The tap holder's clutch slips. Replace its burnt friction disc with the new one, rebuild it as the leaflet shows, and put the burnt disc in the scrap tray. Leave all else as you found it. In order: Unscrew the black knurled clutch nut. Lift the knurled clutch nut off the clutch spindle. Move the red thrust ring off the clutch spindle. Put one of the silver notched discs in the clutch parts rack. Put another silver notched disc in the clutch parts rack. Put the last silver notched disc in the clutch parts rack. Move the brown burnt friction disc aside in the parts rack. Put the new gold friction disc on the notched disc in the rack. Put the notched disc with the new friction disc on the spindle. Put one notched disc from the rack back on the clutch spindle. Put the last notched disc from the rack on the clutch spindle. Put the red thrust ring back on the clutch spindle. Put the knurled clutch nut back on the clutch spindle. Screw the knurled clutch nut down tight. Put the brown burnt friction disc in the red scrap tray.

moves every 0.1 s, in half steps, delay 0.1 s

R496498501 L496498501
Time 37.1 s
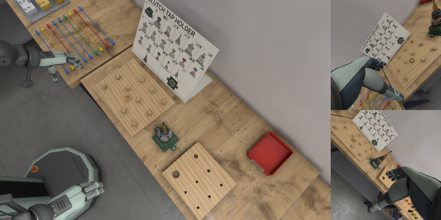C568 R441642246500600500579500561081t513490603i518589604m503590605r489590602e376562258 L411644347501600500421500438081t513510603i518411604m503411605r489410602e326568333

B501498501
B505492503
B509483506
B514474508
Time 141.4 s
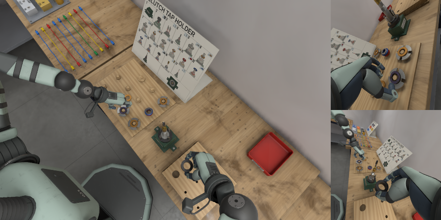C568 R513646267455589504509500600017t512519605i513560605m505538553r492537547e511616177 L446699337501600499401501486028t513489591i513433592m506464563r492466555e364610338

hold
L500514498
L500528498
L500532498
L500526498
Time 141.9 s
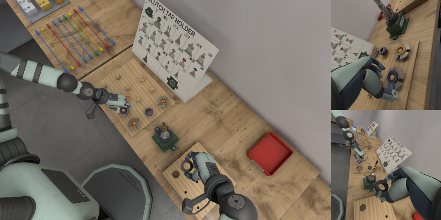C568 R513646267455589504509500600017t512519605i513560605m505538553r492537547e511616177 L446702337501600499401501486028t513489591i513433592m506464563r492466555e365611340

Rt504520494 L500520498
L498514499
L498508499
hold
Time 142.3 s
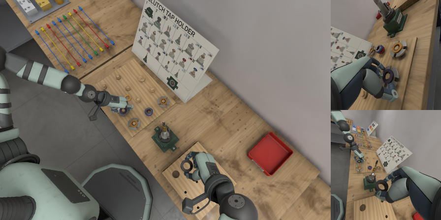C568 R513646267455589504509500600017t514519605i513560605m505538553r492537547e511616177 L447707336501600499401501486028t513489591i513433591m506464563r492466555e367614341

hold
Lt500498500i500502500
Lt501495500i501505500
hold
L498502500t501496500i501505500
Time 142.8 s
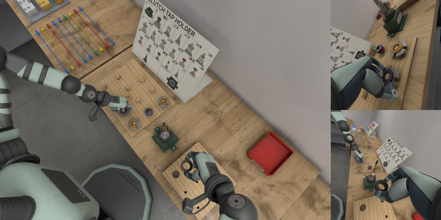C568 R513646267455589504509500600017t514519604i513560605m505538553r492537547e511616177 L447707336501600499401501486024t513486591i513436591m506464563r492466555e367614341

Rt501520494 Li500505500
hold
Lt500499500
Lm500500499
Lt500495499i501506498m500500497r500500498
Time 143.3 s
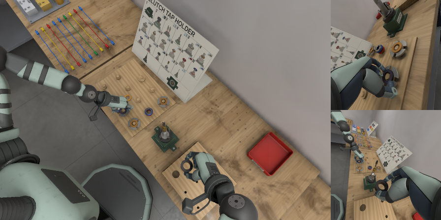C568 R513646267455589504509500600017t514520604i513560605m505538553r492537547e511616177 L447707336501600499401501486019t514484591i514440591m506464563r492466555e368614341

Lt500491498i502509497
Lm500500497r500500498
Lt501489497i502511496m500500497r500500498
Lr500500498
Lm500500497r500500498
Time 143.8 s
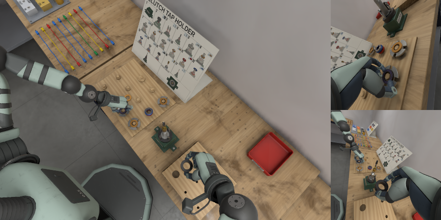C568 R513646267455589504509500600017t514520604i513560605m505538553r492537547e511616177 L447707336501600499401501486018t514483591i515441591m506463558r492466552e368614341

Lr500500498
L498498500
L498486500m500500498r500500498
L496474501498500500500
L489462507498498500500
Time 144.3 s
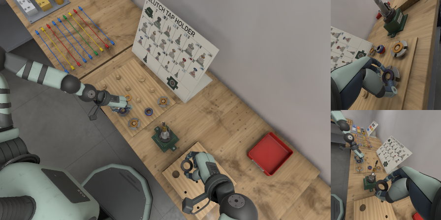C568 R514646267455589504509501600017t514520604i513560605m505538553r492537547e511616177 L447705337501600499401500486018t514482591i515441591m506463555r492466550e367613341

Rt500519494 L479456517500496500500m500499498r500499498
L458468539500490500500
L440488557500486500500
L433502565500486500500
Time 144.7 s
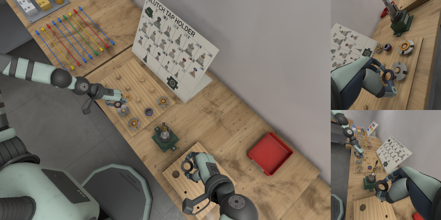C568 R514646267455589504509500600017t512519604i513560605m505538553r492537547e511616177 L441698342500600499402500481018t514482591i515441591m506463553r492465548e359610338

L441510557500488500500
L463520535
L486526511
Rt503520495 L498518500
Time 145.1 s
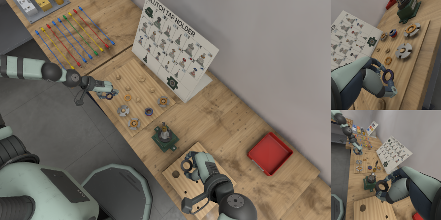C568 R513645267455589504509500600017t512519604i513560605m505538553r492537547e511616177 L431701352501600498403500474018t514482591i515441591m506462553r492465547e348615338

hold
L498500499500498500500
hold
L498498499
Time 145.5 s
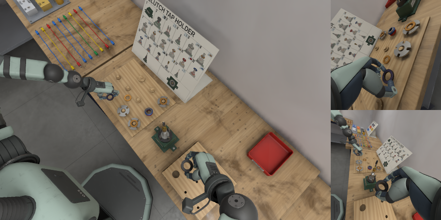C568 R513645267455589504509500600017t512519604i513560605m505538553r492537547e511616177 L431703352500600498404500474018t514482591i515441591m506462553r492465547e348616339

hold
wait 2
L500514500496500499500
L502530501492500500500
L500532502492500500500
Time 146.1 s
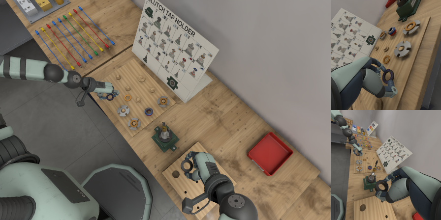C568 R513645267455589504509500600017t512519605i513560605m505538553r492537547e511616177 L431704352501600497404500474018t514482591i515441591m506462553r492465547e349616339

L500524500e505520511
L500512498
L497504497
hold
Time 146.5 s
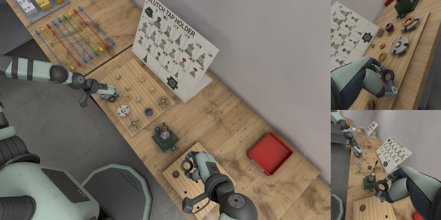C568 R513646267455589504509501600017t512519605i513560605m505538553r492537547e511616177 L431710353500600493404499474018t514482591i515441591m506462553r492465547e350620341

hold
hold
hold
Rt504520494 Lt500495498i500506498
Lt501500500i500501500
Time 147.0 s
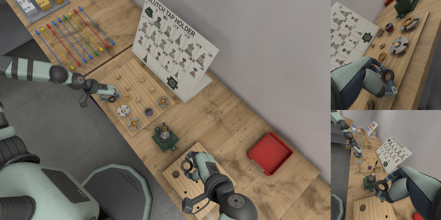C568 R513646267455589504509500600017t513519605i513560605m505538553r492537547e511616177 L431710352501600494404499474018t514482591i515441591m506462553r492465547e350620341

Lt500501500i500499500
hold
Lt499502500i500499500
Li500499500
Lt499506500i500494500
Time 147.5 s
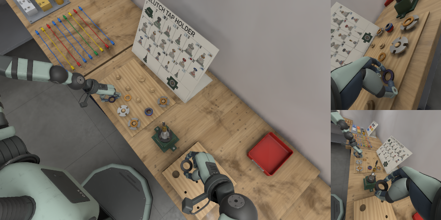C568 R513646267455589504509500600017t515519604i513560605m505538553r492537547e511616177 L431710352501600494404499474021t514484591i514439591m506462553r492465547e350620341

Lt498506500i499493500m500501504r500501504
Rt501519494 Lt499504500m500500505r500502505
Lm500500506r500501506
Lt500500499m500500505r500500504
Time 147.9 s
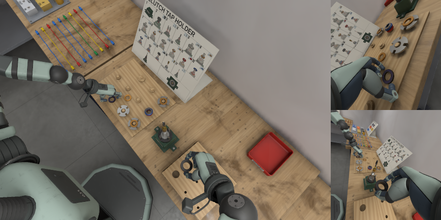C568 R513646267455589504509500600017t514519604i513560605m505538553r492537547e511616177 L431710352501600494404499474029t513490591i513433591m506463557r492466551e350620341

L500498500m500500504r500500503
L500490500m500500503r500500502
L498476499
L500456498
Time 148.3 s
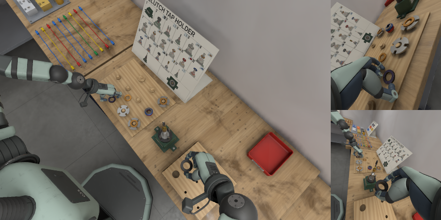C568 R513646267455589504509501600017t514519604i513560605m505538553r492537547e511616177 L431709353500600494404499474029t513489591i513432591m506463561r492466555e350620341

L506438499500498500500
L527438502504496499500
L556454503508490500500
L575478503508488500500
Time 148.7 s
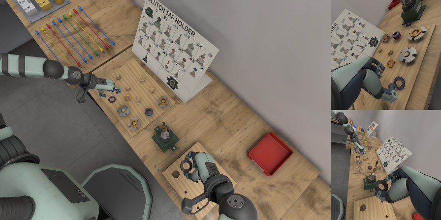C568 R513645267455589504509500600017t514519604i513560605m505538553r492537547e511616177 L435697353501600496404500471029t513489590i513432591m506463562r492466555e350614338

Rt500519495 L570504502506492501500
L554518502504496499500
L531522501
L515516501
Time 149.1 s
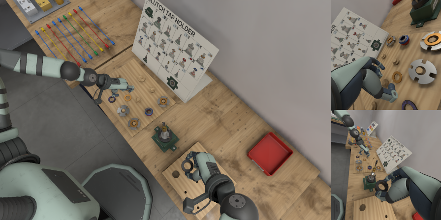C568 R514646267455589504509501600017t513519604i513560605m505538553r492537547e511616177 L449698354501600499406500466029t513489590i513432591m506463562r492466555e366610339

L504508499
hold
hold
Rt503520494
hold
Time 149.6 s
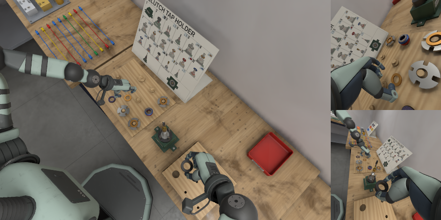C568 R513646267455589504509500600017t512519604i513559605m505538553r492537547e511616177 L450700354501600499406501466029t513489590i513432591m506463562r492466555e369611340

hold
hold
L496516501
L496532501
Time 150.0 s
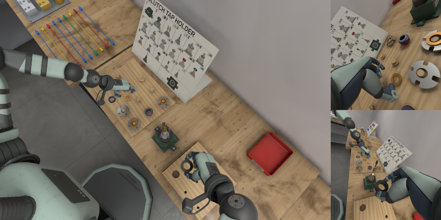C568 R513646267455589504509500600017t513519604i513559605m505538553r492537547e511616177 L450700354501600499406501466029t513489590i513432591m506463562r492466555e369611340

L499540502
L499536502
L498528500
L496520499
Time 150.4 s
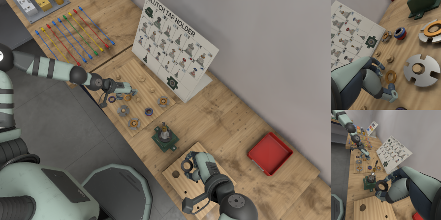C568 R514646267455589504509501600017t513519604i513559605m505538553r492537547e511616177 L450708354501600499406501466029t513489590i513432591m506463562r492466555e371615342

hold
L498502499
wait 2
Lt501497500i500503500
Lt501495500i500505500
L498500499
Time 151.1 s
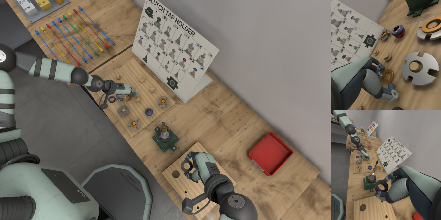C568 R513646267455589504509500600017t513519604i513559605m505538553r492537547e511616177 L450710354501600499406501466028t513488590i513433591m506463562r492466555e372617343

Lt500496500i500505500
L498500499i500505500
hold
Lt500499500i500505500
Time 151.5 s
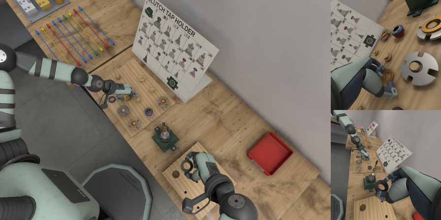C568 R513646267455589504509500600017t513519604i513559605m505538553r492537547e511616177 L450710354501600499406501466020t513484591i514439591m506463562r492466555e372617343

Lt500501500i500501500
L498502499t501496499i501504499m500500499r500500498
Lt501492498i501508497m500500497
Lt501490498r500500497
Lt501489498i502511497m500500497
L498500500t501489497m500500497r500500498
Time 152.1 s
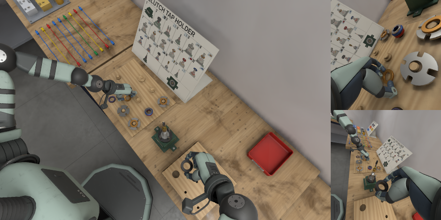C568 R513645267455589504509500600017t513519604i513559605m505538553r492537547e511616177 L450710354501600499406501466018t514483590i514441591m506463560r492466553e372617343

Lr500500498
Lm500500497r500500498
hold
Li501511496m500500498r500500498
L498492500m500500498r500499498
